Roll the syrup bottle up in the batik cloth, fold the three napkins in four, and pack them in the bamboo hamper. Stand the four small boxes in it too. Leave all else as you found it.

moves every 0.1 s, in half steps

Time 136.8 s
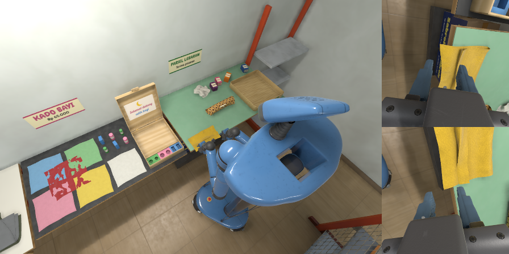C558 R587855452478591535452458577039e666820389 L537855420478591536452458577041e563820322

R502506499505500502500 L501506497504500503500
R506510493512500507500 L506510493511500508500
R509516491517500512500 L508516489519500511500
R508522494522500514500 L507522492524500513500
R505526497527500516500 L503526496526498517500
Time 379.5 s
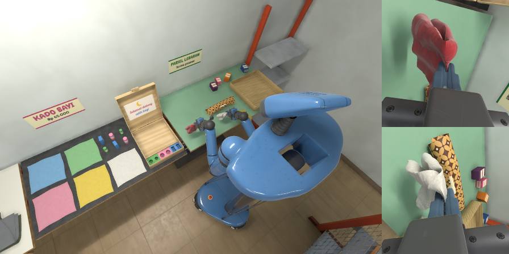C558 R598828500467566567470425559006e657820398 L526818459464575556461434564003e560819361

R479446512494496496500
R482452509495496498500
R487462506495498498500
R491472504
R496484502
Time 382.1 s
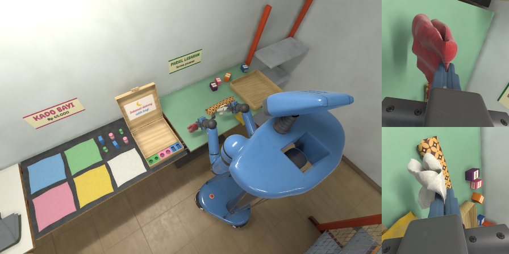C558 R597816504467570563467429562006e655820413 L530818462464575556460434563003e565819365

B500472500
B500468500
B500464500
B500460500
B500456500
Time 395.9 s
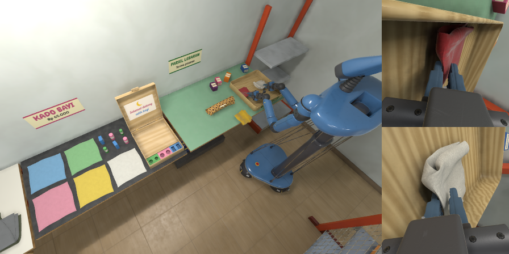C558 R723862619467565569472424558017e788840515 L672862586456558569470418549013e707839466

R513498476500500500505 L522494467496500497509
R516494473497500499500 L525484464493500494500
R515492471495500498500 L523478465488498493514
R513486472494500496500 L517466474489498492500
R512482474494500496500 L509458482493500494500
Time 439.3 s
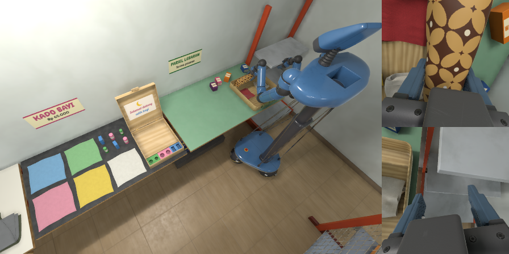C558 R755814649481577561566463566074e773829561 L671830615484596524449471581062e683817534

L549506530493500494500
L552512531490502493500
L553518528489502492500
L547522524489500492500
L531526514489500492500
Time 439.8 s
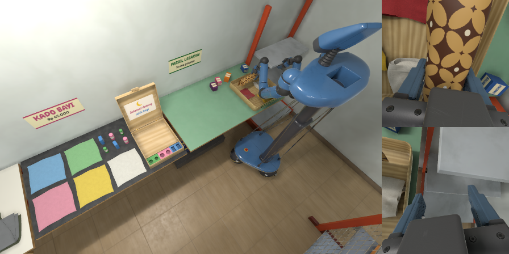C558 R755814649481577561566463566074e773829561 L685837624491599514448484584062e687812542

L516530506489500492500
L506534499488500493500
L502534495487500491500
L500528496490500493500
L499520498494500496500
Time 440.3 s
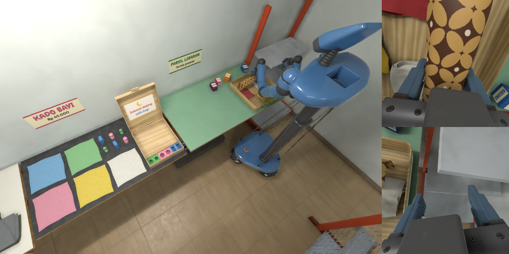C558 R755814649481577561566463566074e773829561 L686847624498600503447496585062e686810545

L502508499
L502498499499500498500
hold
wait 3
L501494497
hold
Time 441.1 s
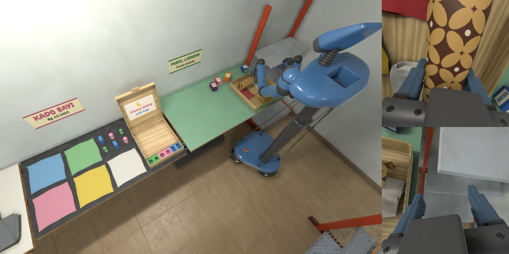C558 R755814649481577561566463566074e773829561 L687847624499600502447498585062e685809545

hold
hold
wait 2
L502498499499500498500
L502502499496500497500
L500506500494500496500
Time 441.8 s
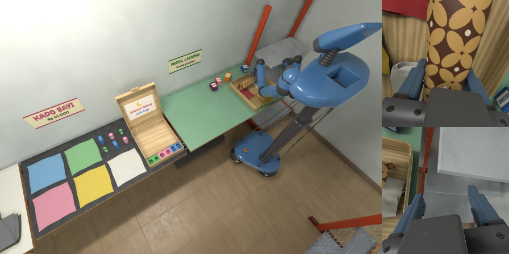C558 R755814649481577561566463566074e773829561 L687848623500600500447500585062e685809546

L498508501494500496500
L495508504496500495500
L494508507496500497500
L493506510497500499500
L493506512497500499500
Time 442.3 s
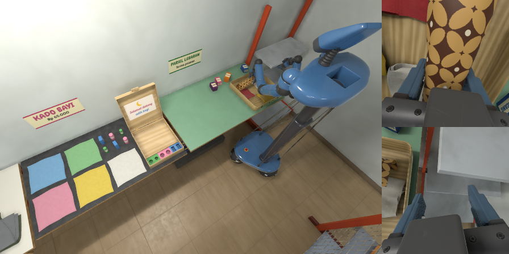C558 R755814649481577561566463566074e773829561 L685852625503600495447505585062e684806549

L491504513
L493504512499500498500
L493506512
L491504513
L491504513
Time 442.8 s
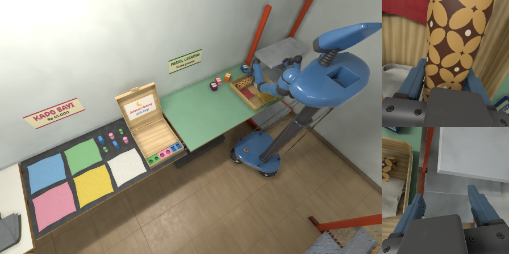C558 R755814649481577561566463566074e773829561 L683855629504600494447507584062e683802553

L493504512
L493504512
L493506512
L491506513503500501500
L491504513506500504500
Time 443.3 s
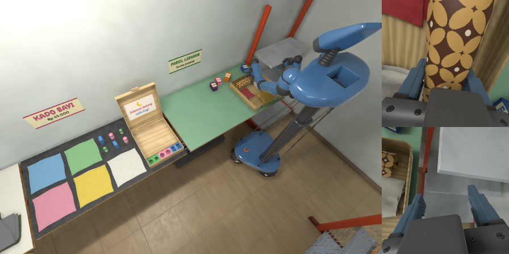C558 R755814649481577561566463566074e773829561 L680858633503600496447505585062e682799556

L493506512506500504500
L493506510506500504500
L495502509
L498500505504500503500
L499498503
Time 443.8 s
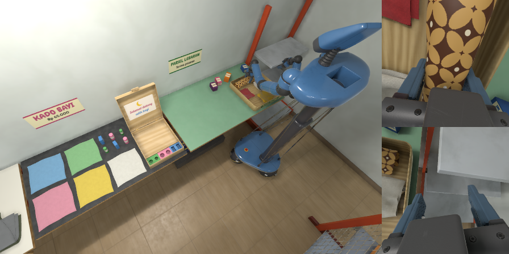C558 R755814649481577561566463566074e773829561 L679860636500600500447500585062e682799556

hold
L499494498
hold
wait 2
L500496500503500501500
L500496500505500502500
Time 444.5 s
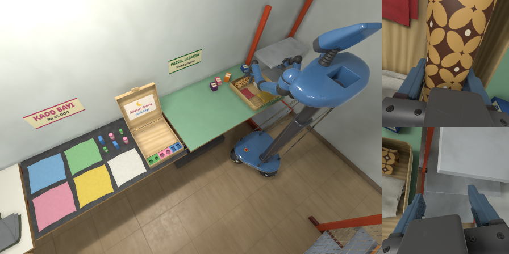C558 R755814649481577561566463566074e773829561 L679860636499600501447499585062e682799555

L500498500509500505500
L499498503511500508500
L499500503513500509500
L499498503515500508500
L498500501512500507500
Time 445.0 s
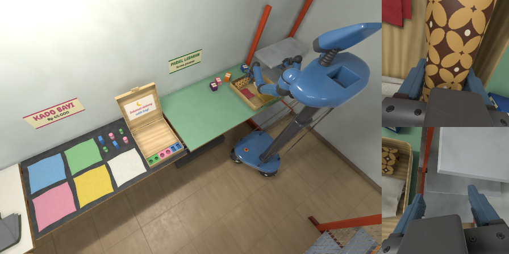C558 R755814649481577561566463566074e773829561 L678862637493599512447486584062e683805550

L498498501512500507500
L500498500513500509500
L500502500513500509500
L499502498510500507500
L499504498506500504500
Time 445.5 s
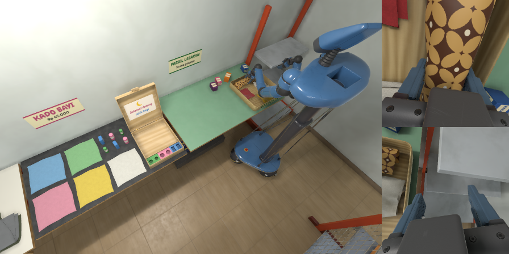C558 R755813648481577561566463566074e773829561 L678861637486596522449474582062e685810544

hold
hold
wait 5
L498508501501500502510
L498506501501500502512
hold
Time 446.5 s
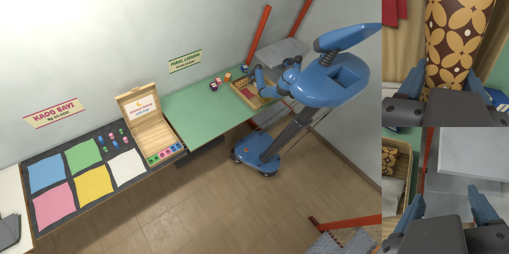C558 R755813648481577561566463566074e773829561 L678861637485596523449473582062e685810544

hold
hold
hold
hold
R499498498 L501498497502500499494
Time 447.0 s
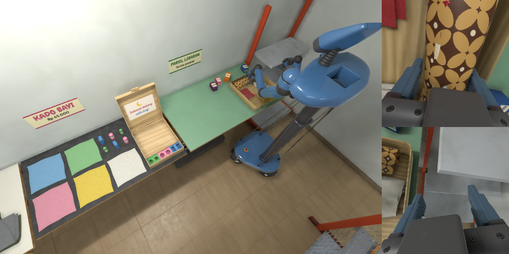C558 R755813648481577561566463566074e773829561 L678862637485596523449472581074e685811544

R492498497 L503490496
R485498496499502503500 L502482495
R473500495497504504500 L505468491500500500510
R465502492496506506500 L507458488498500501505
R461504492494510507500 L509448487
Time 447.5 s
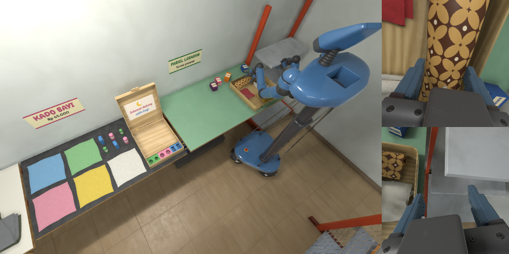C558 R750814647481577561569466564074e772829561 L679856635485596523449472581068e686812542

R456508492494512507500 L507446488
R455510494494510507500 L499456489501508502500
R460512495494510507500 L491468491501516506500
R474506497495506504500 L491482495500512504500
hold
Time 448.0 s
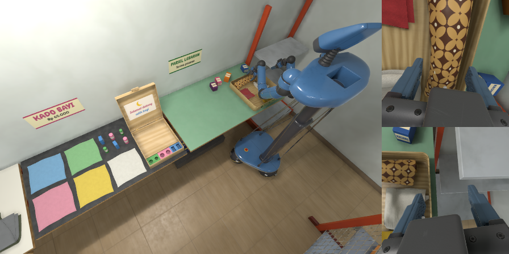C558 R739816646482579558576474559074e769828561 L679845632485596525456471585073e686812541

hold
hold
R502500499
hold
R502500499 L499500498
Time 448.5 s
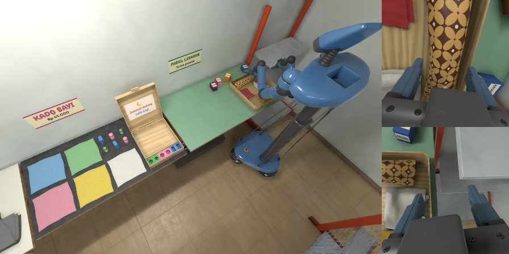C558 R739816646482579558576474559074e769828561 L679845633485596525456471585073e686812541

hold
hold
hold
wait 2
R482506500497506504500 L481488489503512505500
R464512499494510505500 L463478478502524510500
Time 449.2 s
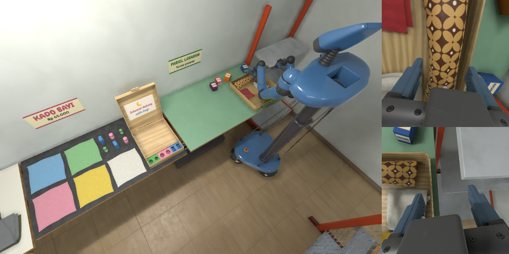C558 R737817646482580557578476558074e769828561 L676844631484595527462469587073e685813540

R458512500494510505500 L449478471502528510500
R459510502494510507500 L443482467502528510500
R459512506496510506500 L443486467502528510500
R460512508495508504500 L446490470502526510500
R460510510495508503500 L450494473501526511500
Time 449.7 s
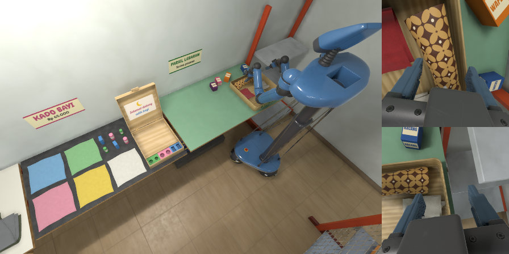C558 R726820648484582555584482551074e764827564 L661840623483593534489464593073e680818531

R459510511495508503500 L451498475499524512500
R458512513495508504500 L451500475499524512500
R458512515495508504500 L451500476499524512500
R458510515495508504500 L450498477499524512500
R459510517495508504500 L448498478499524512500
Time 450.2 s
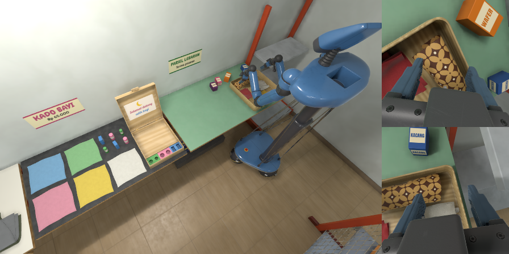C558 R714824652485584552589488545074e759825569 L647839616481591537515465593073e675821525

R460512519494508505500 L448500478499524512500
R463512520493508503500 L449500480498524510500
R465512521495508503500 L447500481498524510500
R467514524495506504500 L447500481499524512500
R470514525495506504500 L447500481499524512500
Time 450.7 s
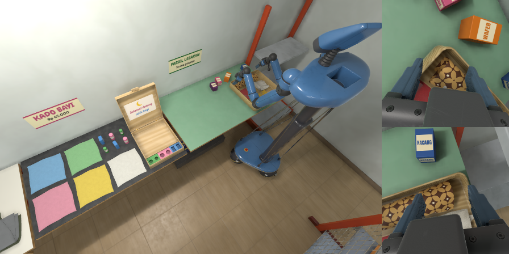C558 R704828658486586548592493539074e753822575 L633840611481589541540469586073e671823521

R474514525497508504500 L448498483499524512500
R475516527496506502500 L448498484499524512500
R476516529496504502500 L449500486499524512500
R479518530496504502500 L449500486499524512500
R478518528 L450500488497524512500
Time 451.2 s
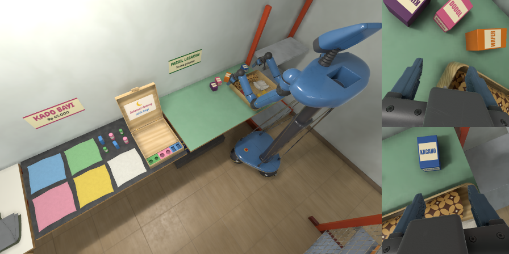C558 R698833666487588546594496534074e748818581 L618840607482588544562476575073e666823519

R478518528498502501500 L448502489497522512500
R478520528496504502500 L449506491496520511500
R478522528496504502500 L450510493496520511500
R478522528496504502500 L449512495497522512500
R478522528 L448516498497522512500
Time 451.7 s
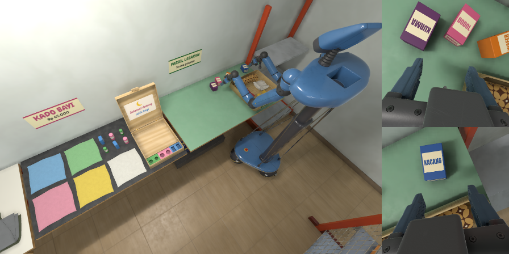C558 R691839674488589544595498531074e744813587 L604842605481587545578486560073e660821519

R478524528498502501500 L448518498497520512500
R478524528496504502500 L447520500497520512500
R476524529496504502500 L448522502497520512500
R477524526 L450522501497520512500
R480522523498502501500 L457520503496518511500
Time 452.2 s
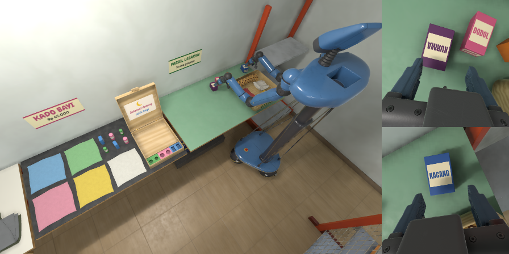C558 R685846682488590542596499529074e739807593 L590848606481587546590497544073e654818521

R486516518498504501500 L466516503497514508500
R491510513498502501500 L477510502500510504500
R496506506 L488504499499504503500
hold
hold
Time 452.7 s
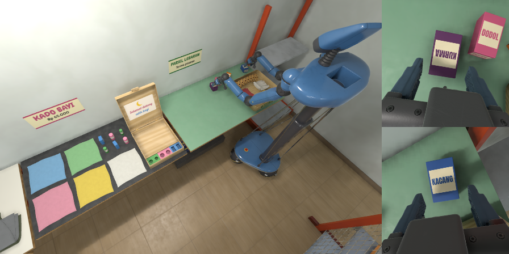C558 R683848684488591541596500527074e737804596 L586850606480587546592500539073e651816522

hold
R499506503 L500506504
R496516506500500500497 L495516509500500500497
R494526511 L493524514
R494532516 L491530519
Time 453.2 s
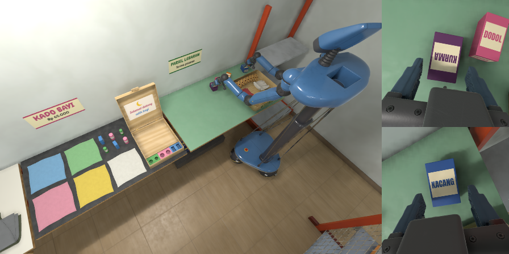C558 R683852686488591541596500528074e737803597 L585854609481587546592500539072e650815523

R493538519 L490536520
R491540519 L490538520
R492538517 L490536520
R494534516 L491532519
R495528513 L493524514501502502500
